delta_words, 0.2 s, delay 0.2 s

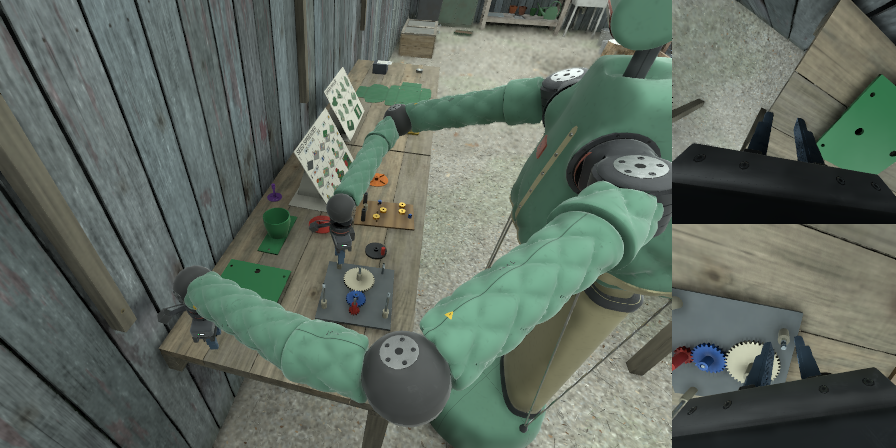R 25 876 840, 0 100 0, -24 0 97, 30. L -296 822 497, 0 100 0, -9 0 100, 30. Base. Camera 944, 1 66 75, 100 -2 0

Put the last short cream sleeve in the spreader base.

R right 20 up 30 away 57 ccw 8 L right 0 B500500500
